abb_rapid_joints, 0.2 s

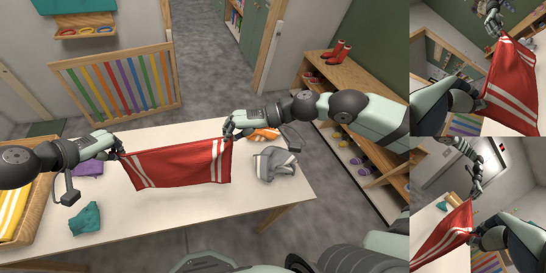R joints 110 73 77 123 29 -28 -96, 419 -130 292, 11 42 -90, 21 88 43, 0, tips 15 31 106, 18 45 106, 3 41 107, -11 39 102. L joints 152 71 42 140 35 3 -64, 415 160 291, 21 -17 -96, -69 67 -27, 0, tips 13 -33 106, 17 -45 106, 4 -40 107, -11 -38 102. Torso joints 748. Base. Head -10 52. Camera 128 -13 694, 60 -11 -79, -17 -99 0
T_ROB_R: MoveAbsJ [109.5,73.3,77.0,123.2,28.6,-27.5,-96.2], vmax, fine, tool0;
T_ROB_R: g_MoveTo 0.0;
T_ROB_R: Set_thumb [15.0,31.1,105.6];
T_ROB_R: Set_index [18.5,44.8,106.3];
T_ROB_R: Set_middle [2.7,40.6,106.6];
T_ROB_R: Set_ring [-10.8,38.6,102.4];
T_ROB_L: MoveAbsJ [151.5,70.6,41.9,140.4,35.4,3.2,-63.7], vmax, fine, tool0;
T_ROB_L: g_MoveTo 0.0;
T_ROB_L: Set_thumb [13.3,-33.3,105.6];
T_ROB_L: Set_index [16.8,-45.2,106.1];
T_ROB_L: Set_middle [4.3,-40.0,106.5];
T_ROB_L: Set_ring [-10.6,-37.9,102.3];
Set_torso [747.8];
Set_base [0.0,0.0,0.0];
Set_head [-9.9,52.0];

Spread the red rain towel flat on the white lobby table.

T_ROB_R: MoveAbsJ [110.1,76.2,76.1,128.2,30.1,-25.1,-96.4], vmax, fine, tool0;
T_ROB_R: Set_thumb [16.5,64.5,88.0];
T_ROB_R: Set_index [15.3,23.9,96.1];
T_ROB_R: Set_middle [4.4,28.7,99.4];
T_ROB_R: Set_ring [-10.8,38.5,102.4];
T_ROB_L: MoveAbsJ [152.3,73.4,40.8,142.2,36.7,-0.5,-68.0], vmax, fine, tool0;
T_ROB_L: Set_thumb [16.5,-67.3,87.8];
T_ROB_L: Set_index [16.3,-25.3,96.6];
T_ROB_L: Set_middle [5.0,-28.6,99.8];
T_ROB_L: Set_ring [-10.6,-38.6,102.3];
Set_head [-9.8,52.1];
